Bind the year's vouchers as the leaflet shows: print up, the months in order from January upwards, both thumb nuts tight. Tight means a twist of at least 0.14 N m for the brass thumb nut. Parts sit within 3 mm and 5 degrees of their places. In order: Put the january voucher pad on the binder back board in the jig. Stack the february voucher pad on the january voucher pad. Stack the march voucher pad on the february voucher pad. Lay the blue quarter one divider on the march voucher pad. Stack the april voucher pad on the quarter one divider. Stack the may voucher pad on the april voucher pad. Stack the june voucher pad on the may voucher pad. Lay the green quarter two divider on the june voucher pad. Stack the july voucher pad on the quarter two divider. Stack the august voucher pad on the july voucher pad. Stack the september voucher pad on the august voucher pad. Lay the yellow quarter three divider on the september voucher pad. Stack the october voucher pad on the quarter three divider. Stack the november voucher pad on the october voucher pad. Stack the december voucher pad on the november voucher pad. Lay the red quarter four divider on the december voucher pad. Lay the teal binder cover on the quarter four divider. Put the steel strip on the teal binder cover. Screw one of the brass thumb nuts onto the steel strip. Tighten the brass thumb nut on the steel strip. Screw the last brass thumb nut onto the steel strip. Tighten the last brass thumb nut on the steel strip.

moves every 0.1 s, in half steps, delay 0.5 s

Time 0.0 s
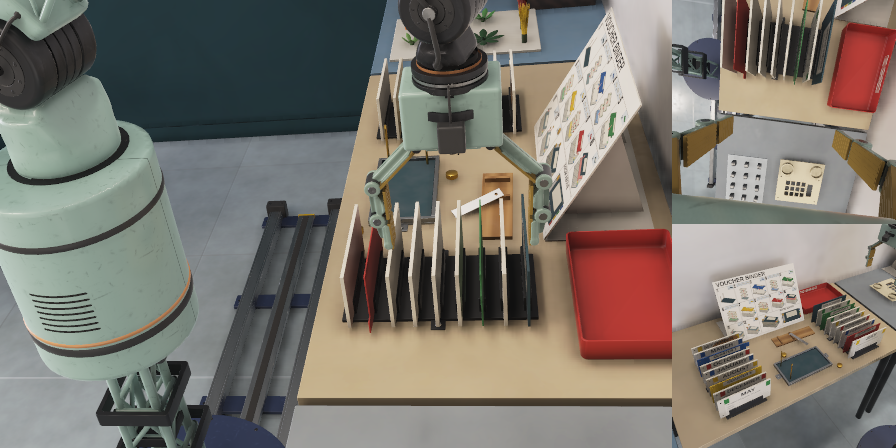C534 R517674484500600500599500486176e462488510

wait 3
Re494504503
R500498500
Re486508506
Re485508507
Re485514507
Re483512509
Re480514509
Re479518510
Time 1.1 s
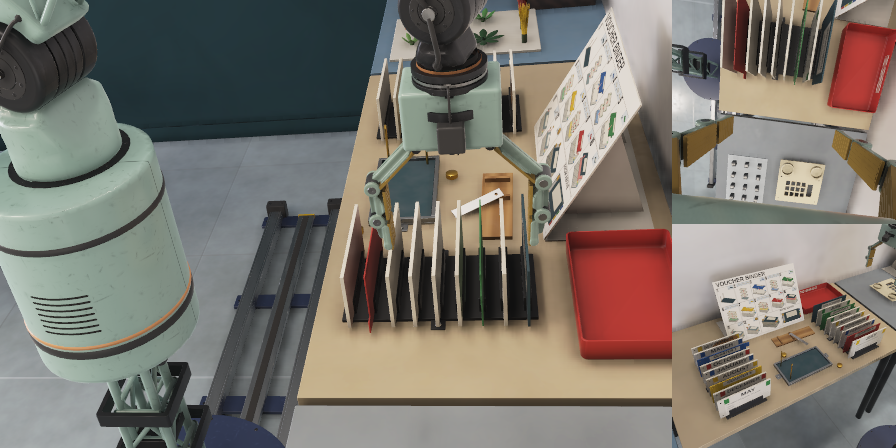C534 R517673484500600500599500486176e461488510

Re476518510
Re475520512
Re475522512
Re475524512
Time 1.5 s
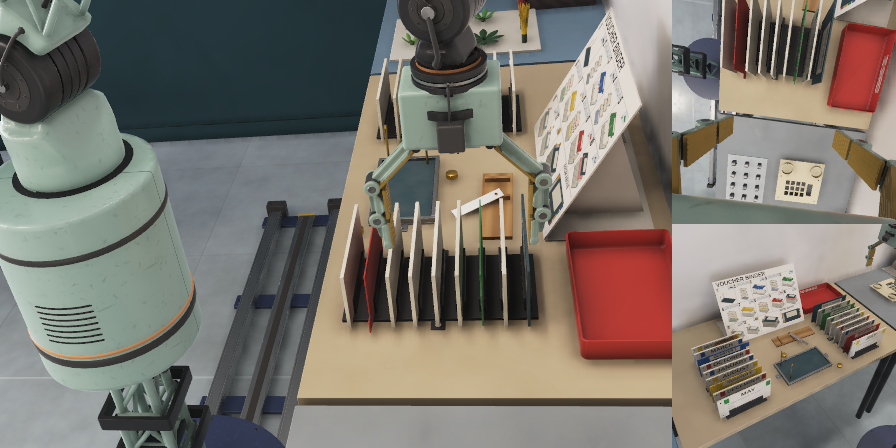C534 R517673484500600500599500486176e458490512

Re475524512
Re475526512
Re475526512
Re475526512
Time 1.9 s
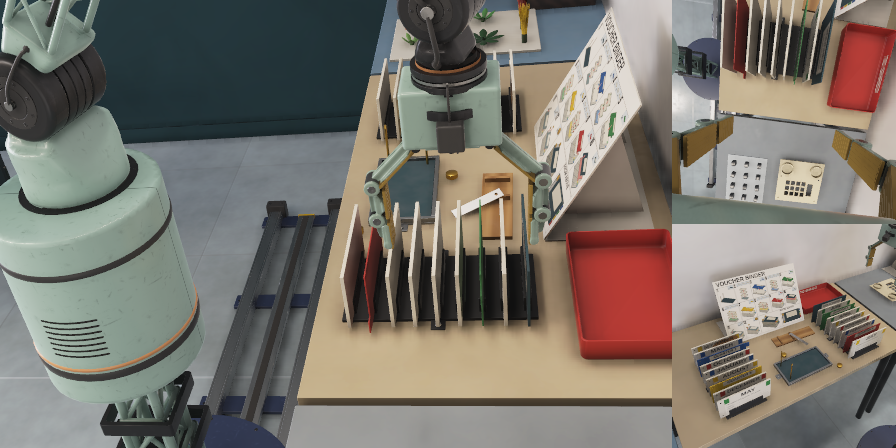C534 R517673484500600500599500486176e453494514

Re476528510
Re475528512
Re475530512
Re476530510
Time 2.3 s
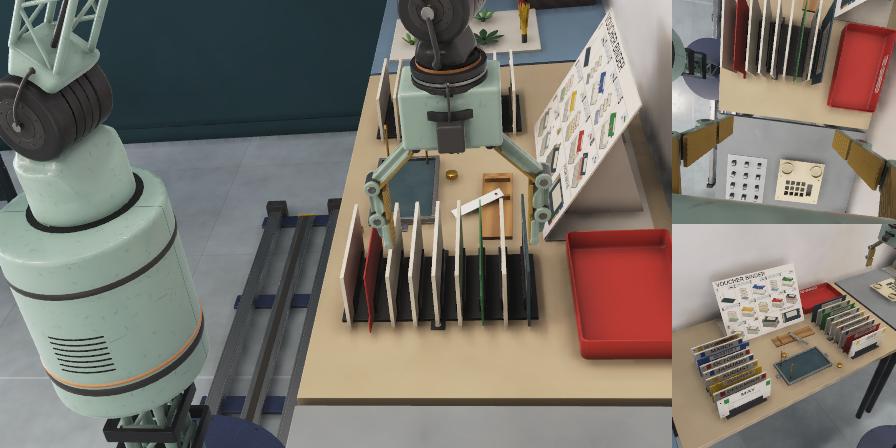C534 R517673484500600500599500486176e448499517

Re476530510
Re478530512
Re479532510
Re479532510
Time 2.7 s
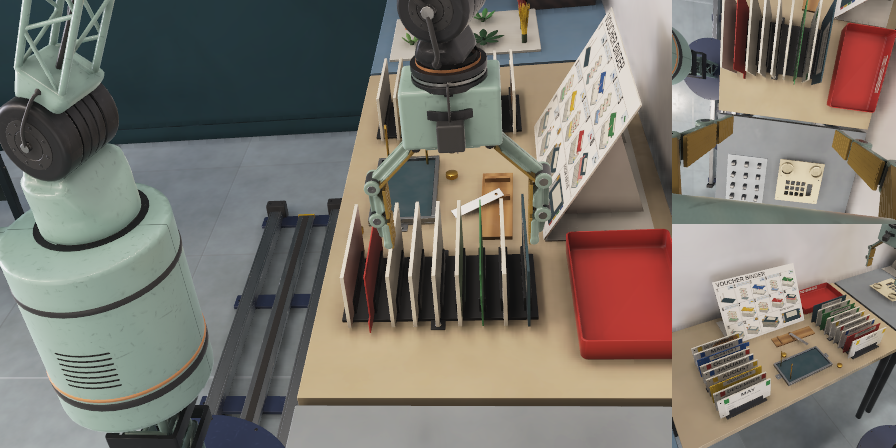C534 R517673484500600500599500486176e442504519

Re479532510
R500502500e480534509
Re480534509
Re485528507
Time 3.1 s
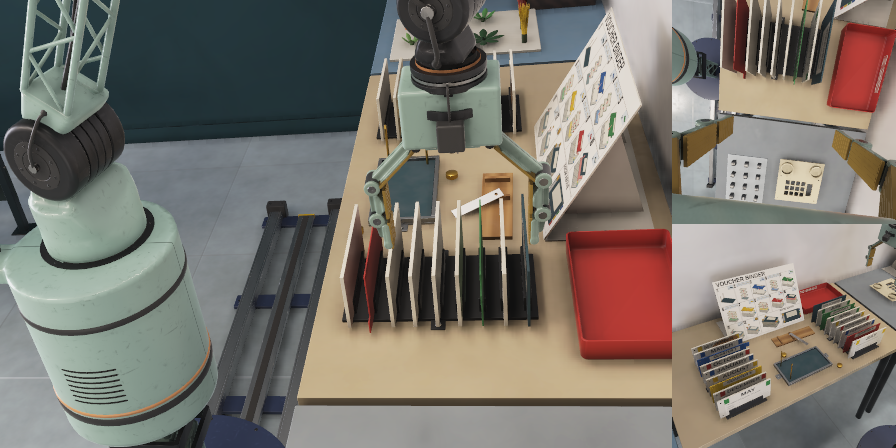C534 R517673484500600500599500486176e437510522

Re489522506
Re492518503
Re493518504
R500502500
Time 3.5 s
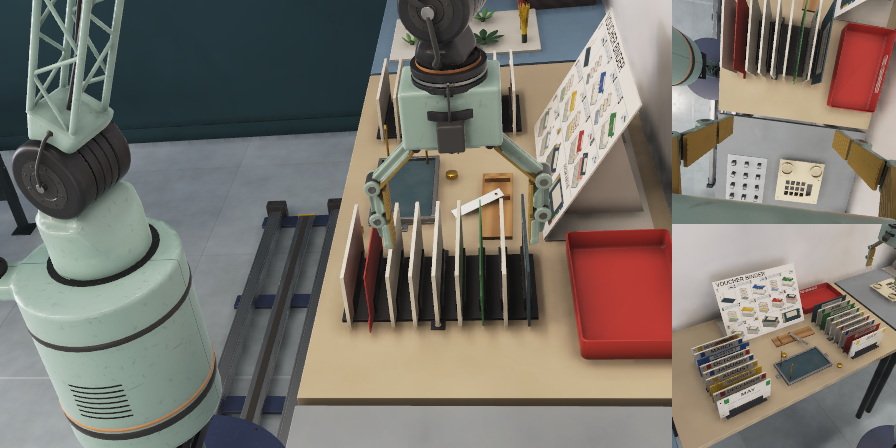C534 R517673484500600500599500486176e432517524

Re496510502
hold
hold
hold
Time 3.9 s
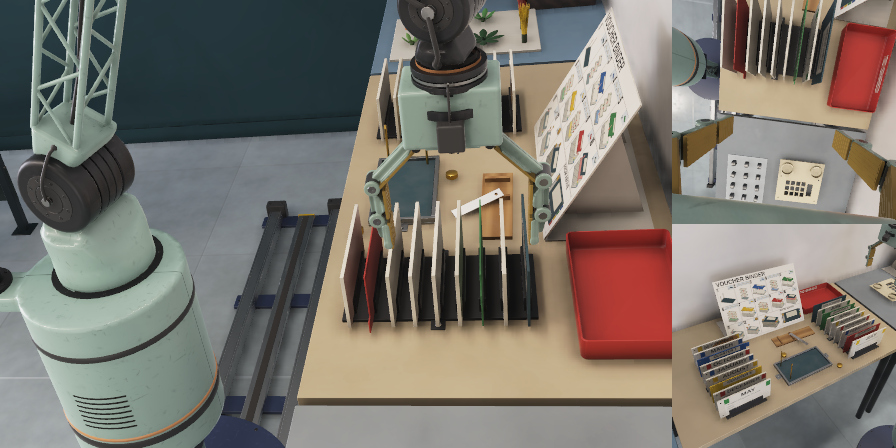C534 R517673484500600500599500486176e429521525

hold
R502504524500500500460
R505506552500500500460
R508506590500500500460
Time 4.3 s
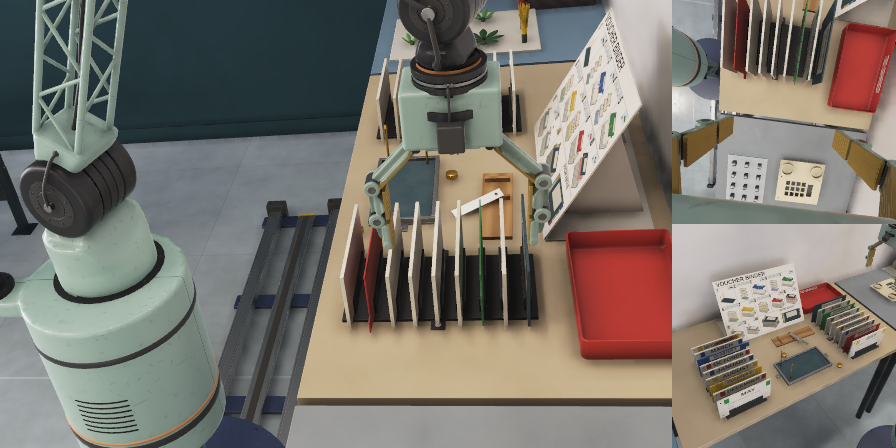C534 R517673484500600500599500486176e428524526

R508508613500500500460
R510508628500500500460
R510510631503500500460
R510510631503498500460
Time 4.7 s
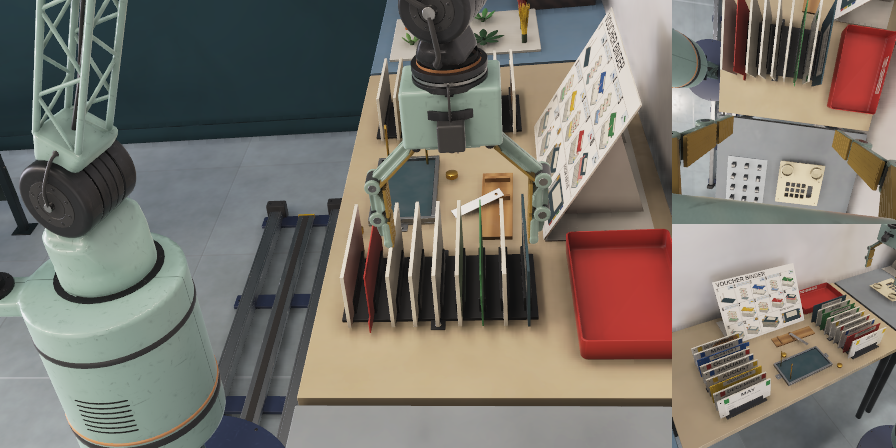C534 R518674487500600500599500486176e428523526

R510510631503498500460
R512510633504500498460
R512510633506500500460
R510510631506500500460
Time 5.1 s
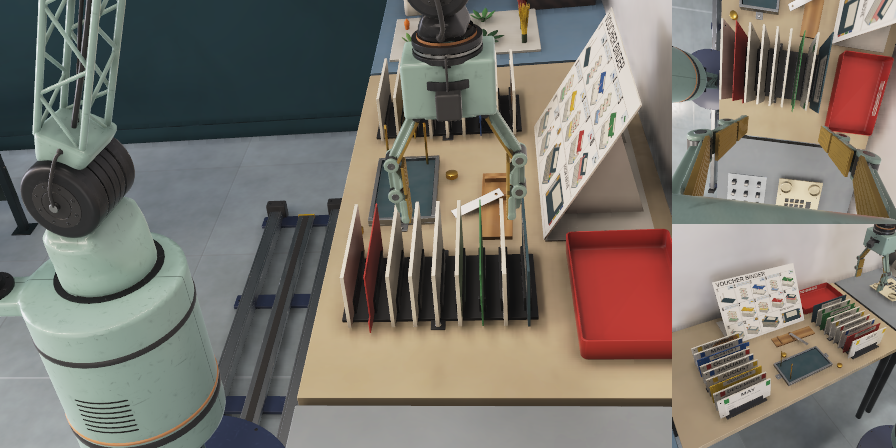C534 R520675510500600498599500485127e427522536

R512512633506500500462
R512510633
R512510633
R512510633
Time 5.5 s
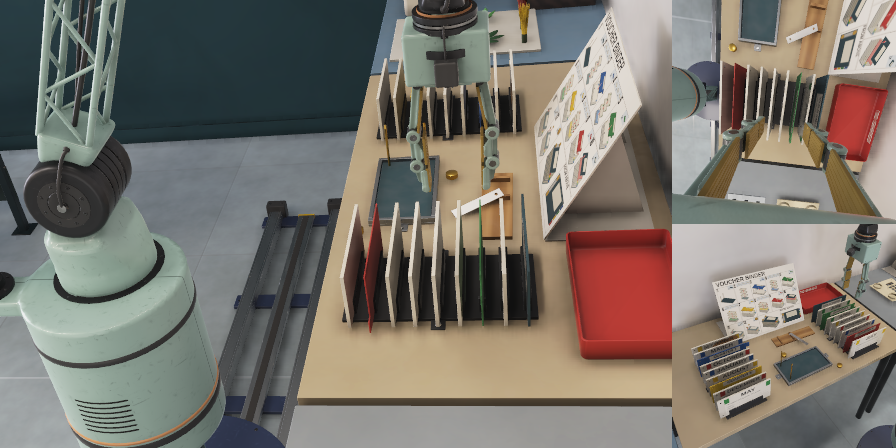C534 R522677537500600497599499486069e428521547

R512510633
R513510634
R510510634
R512510633
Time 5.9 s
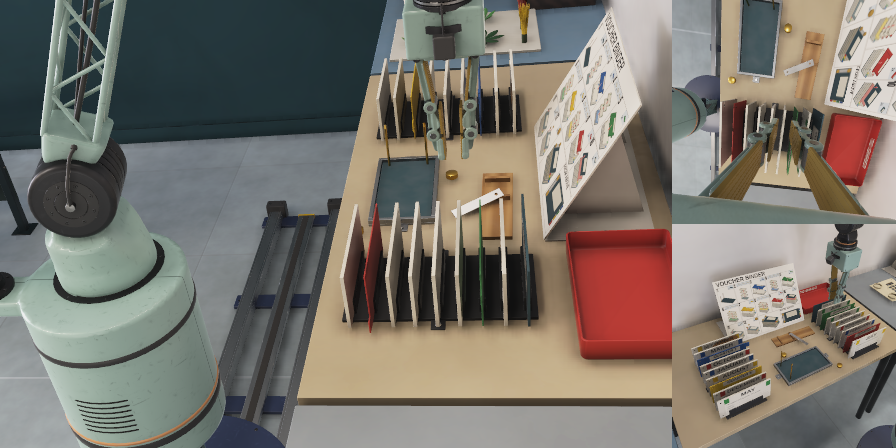C534 R524679564500600497599499486024e431522557

R512512633
R513512631
R512512633
R512510633
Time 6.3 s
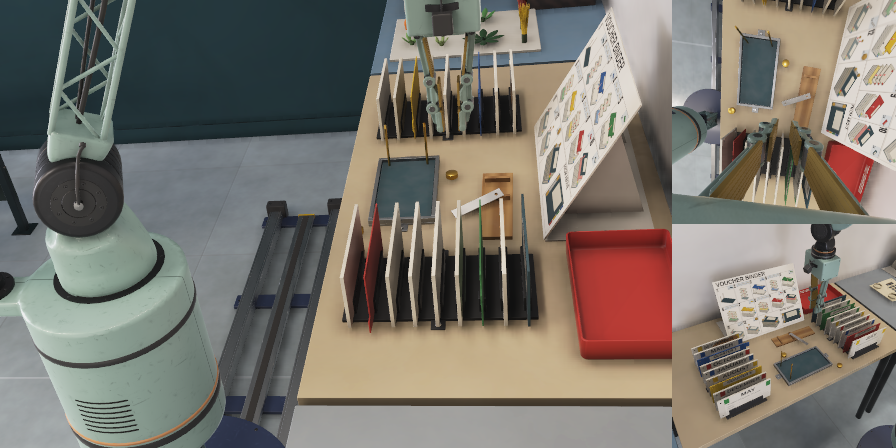C534 R526681591500600497599500486024e435524569

R513510634
R512510633
R513512634
R512512633506498500500
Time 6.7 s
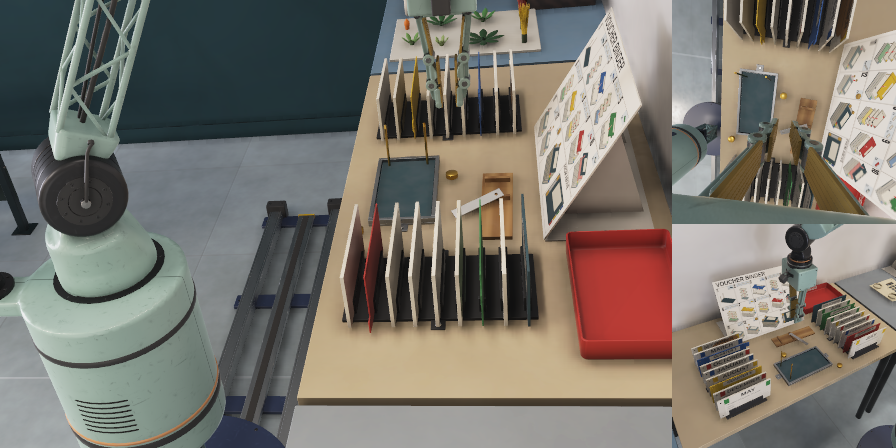C534 R528683618500600497599500486024e439528582

R513512634
R513512634
R514510633
R514510633
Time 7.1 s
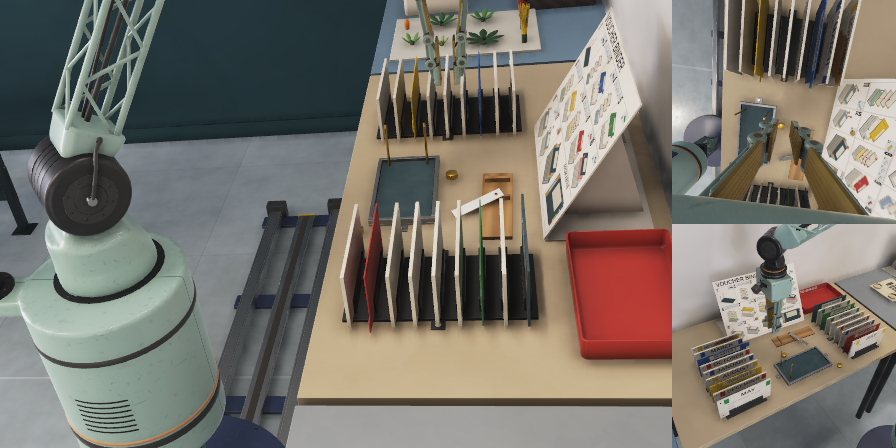C534 R530685645500600497599500486024e444535596

R513514631
R511526619
R509542597
R509564561
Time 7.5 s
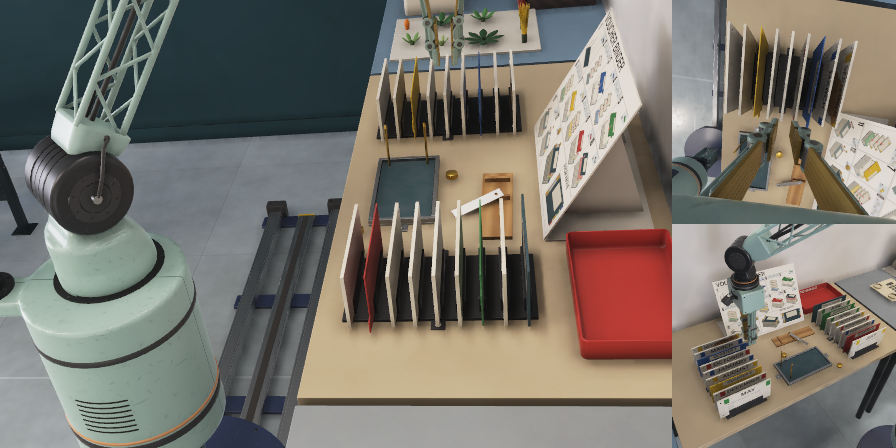C534 R532687673499600498599500486024e449543611

R506582528
R503578506
R503560500
R501532499
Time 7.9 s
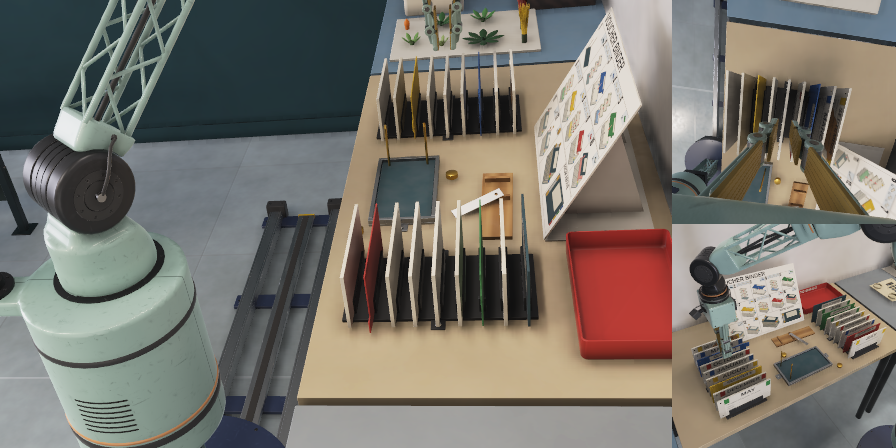C534 R534691698499600498599501486024e454555627

hold
R499500499
hold
hold
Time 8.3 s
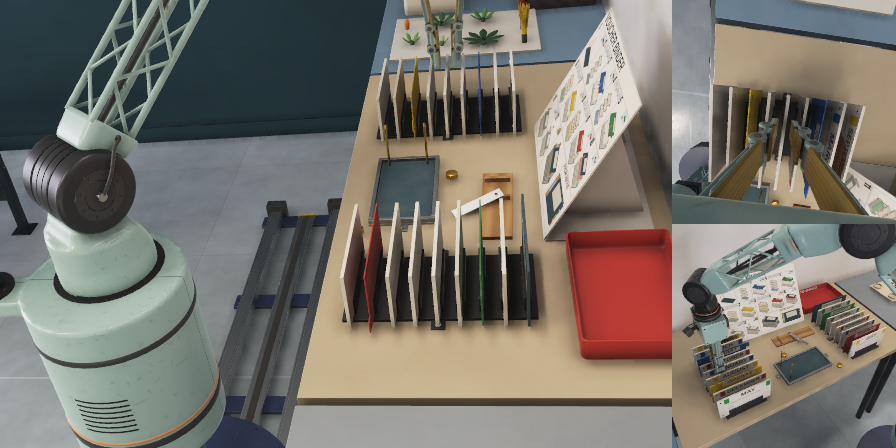C534 R535706704499600498599501486024e458563635

hold
hold
R500500500500500500476
hold
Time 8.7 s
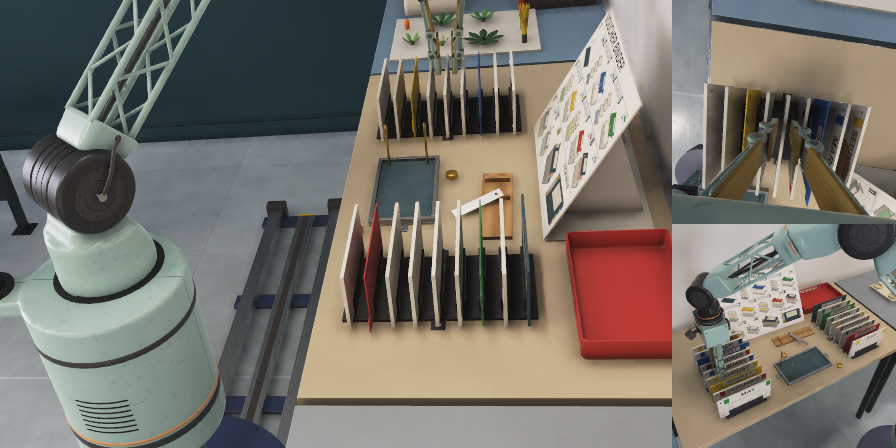C534 R535708704500600500599500486024e459564635

hold
hold
hold
hold
R501486499
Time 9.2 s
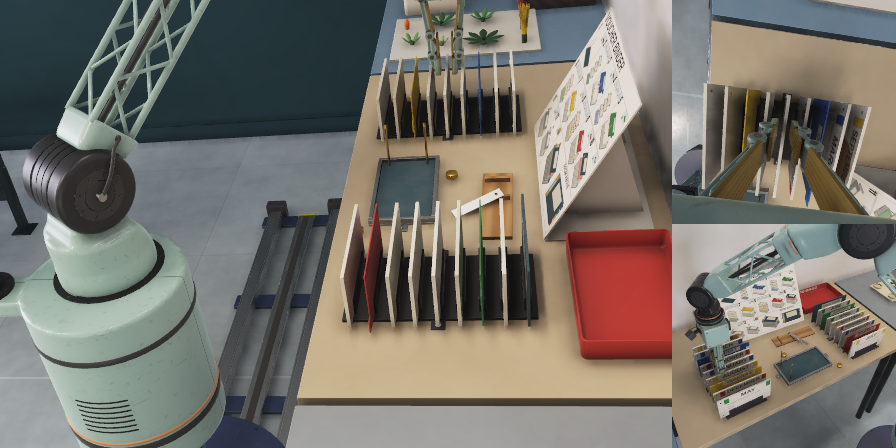C534 R535708703500600500599500486022e459564635

R500462494
R498428482
R495398465
R493382449
R492384445499502501500
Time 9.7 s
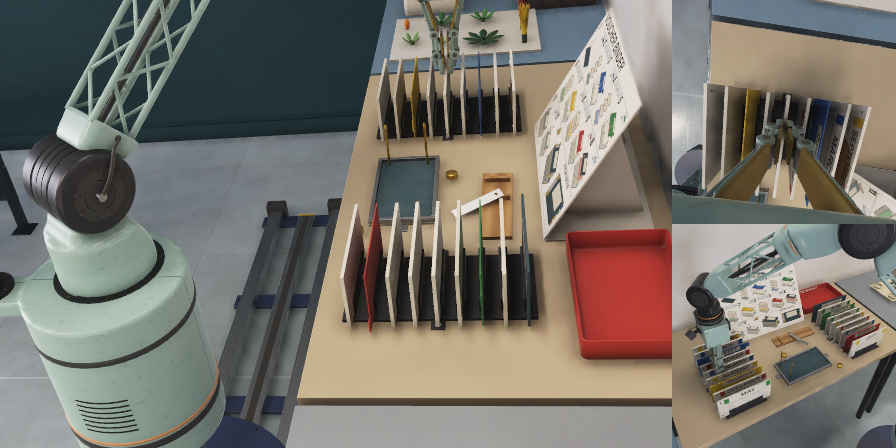C534 R535708703500600500599500486005e459564635

R492412442499510504500
R490448438499522510500
R488482422502540516500
R486502398503556520500
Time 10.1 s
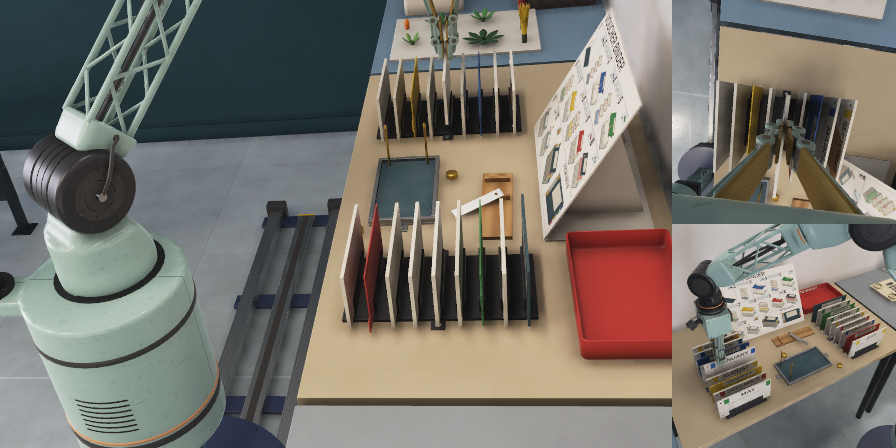C534 R534696700501600500599499486005e455557630

R483506382509568522500
R481506375512574522500
R480506370515576522500
R480506370515574519500
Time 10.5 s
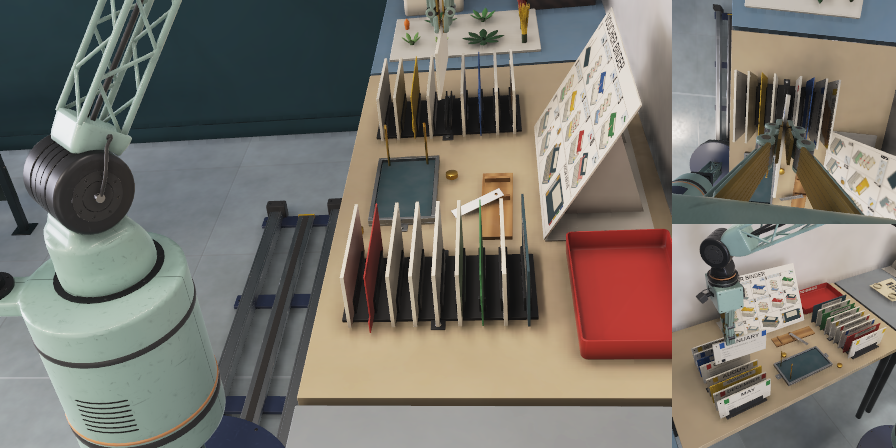C534 R532677688499600502598501479005e449546618

R480506370517574517500
R480506373517574514500
R480506373519574509500
R480506379519570507500
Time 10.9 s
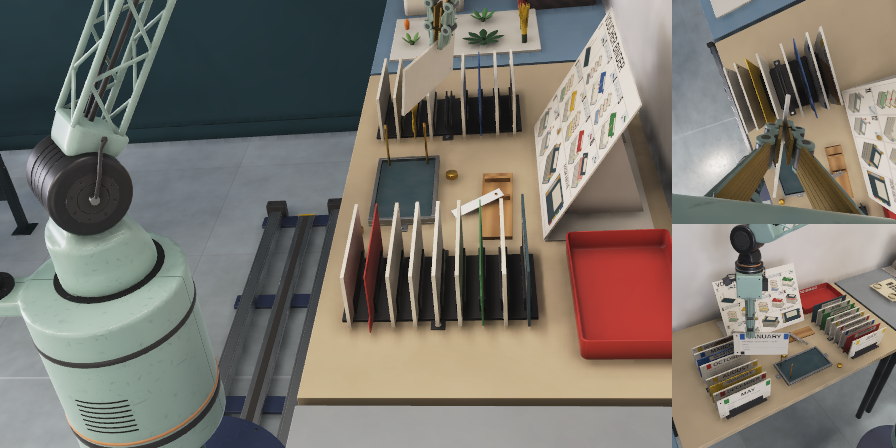C534 R529678666489599512578516439005e449539602

R485522397518560504500
R490548427518544504500
R495578462518526501500
R497600489520512500500
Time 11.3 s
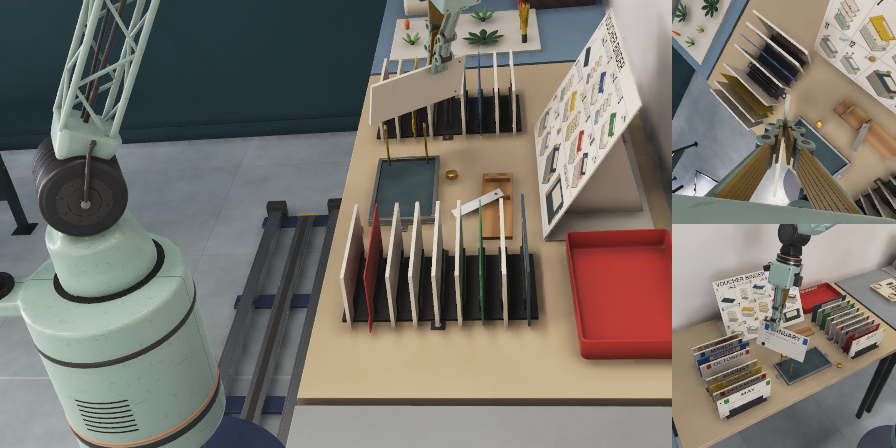C534 R525679640489594533533535412005e444531580

R499606504521504498500
R502592510518500498500
R502568510513498498500
R502550513
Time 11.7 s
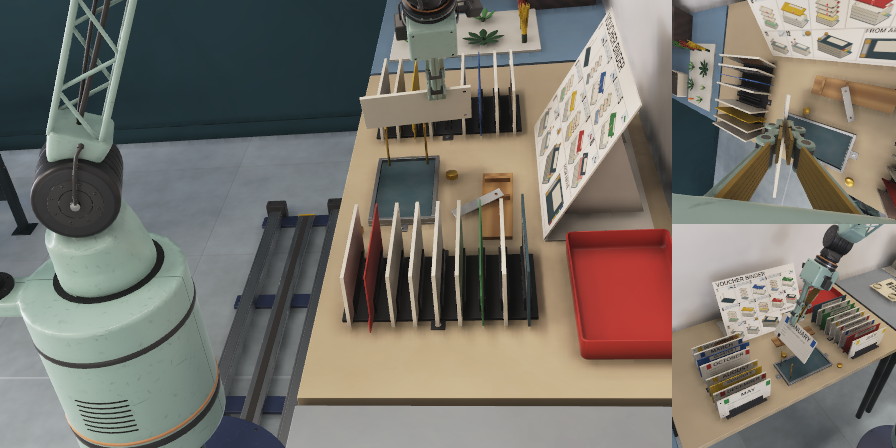C534 R522684619505586550493550414005e438525564

R500534511
R499518507
hold
hold
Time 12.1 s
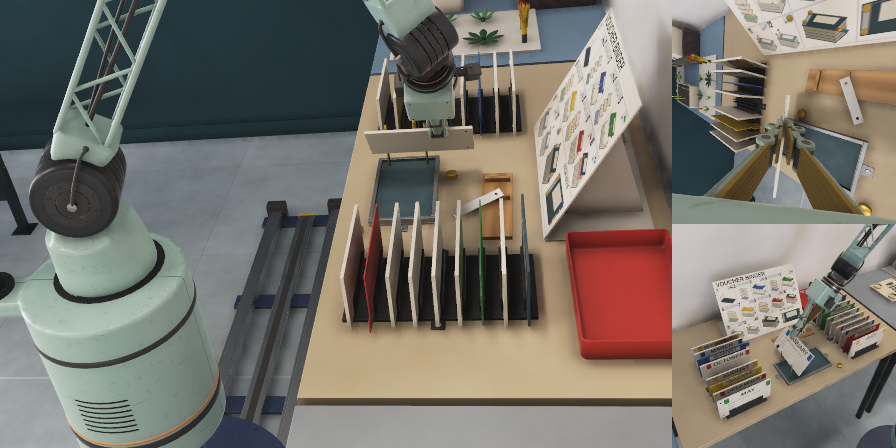C534 R522704618509578562489563423005e456535561

hold
R500500500500500500540
R500500500500500500540
R501500501497500500540
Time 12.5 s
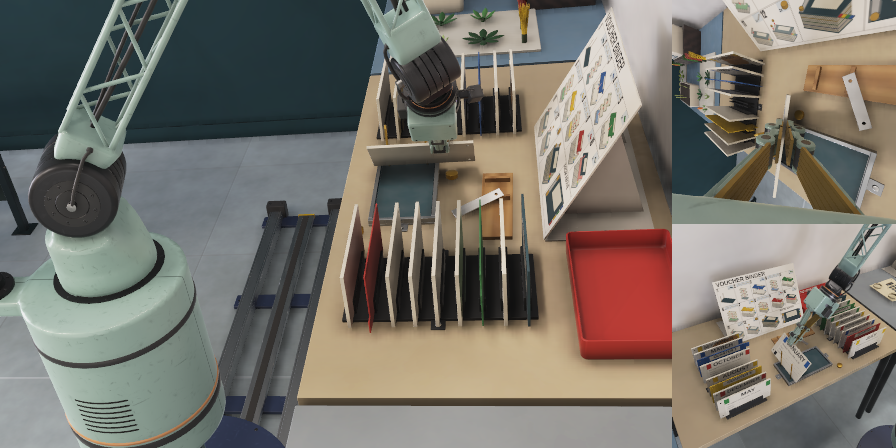C534 R522712620508577564490564424005e464541562

R502502504494500500540
R499508507489500500540
R499516507483500503540
R500526511475500503540
R503536514468500505540
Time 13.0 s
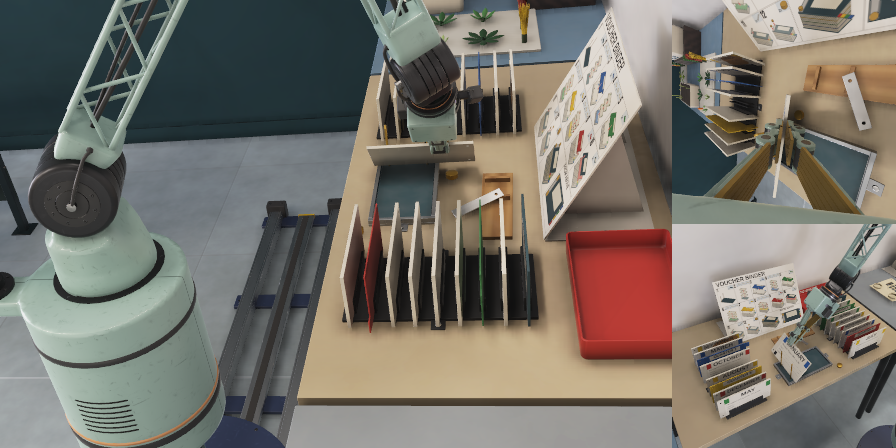C534 R522712620509576564489565424009e464541562

R502540518465500505540
R503540520466502504532
R505536518468500502500
R507526513470500502500
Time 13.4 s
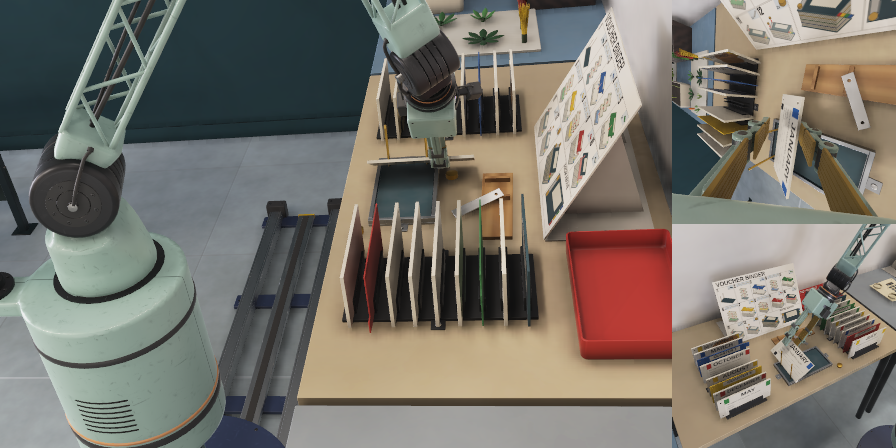C534 R522714621508581559489559420065e463540565

R510518504470498502500
R508514500470498502500
R513516498470498502500
R518520495469498504500
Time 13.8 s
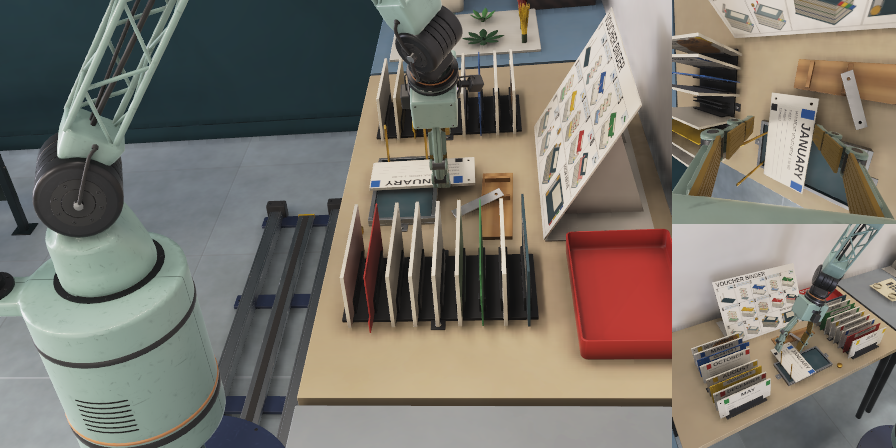C534 R523722624504592540487540409122e462541577

R521520495470498502500
R517514494477498501500
R510506496484500499500
hold
